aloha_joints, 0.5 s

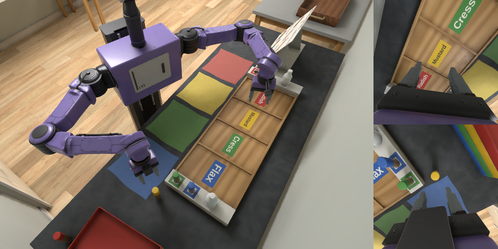R joints 89 59 98 111 -59 -113 91, 503 -241 962, 16 -2 -99, -4 -100 2, 50. L joints 87 75 105 107 49 123 -60, 476 370 986, 5 0 -100, -76 -65 -4, 68. Torso joints 709. Base. Camera 864 -283 1800, -47 30 -83, 56 83 -3
[1.516, 1.312, 1.829, 1.871, 0.848, 2.140, -1.048, 0.72, 1.557, 1.036, 1.711, 1.946, -1.025, -1.970, 1.589, 0.53, 0.709, 0.000, 0.000, 0.000]

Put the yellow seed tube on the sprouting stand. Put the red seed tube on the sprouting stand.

[1.388, 1.138, 1.976, 1.947, 0.916, 1.920, -0.518, 0.72, 1.543, 1.294, 1.746, 2.096, -1.114, -1.894, 1.535, 0.53, 0.709, 0.000, 0.000, 0.000]
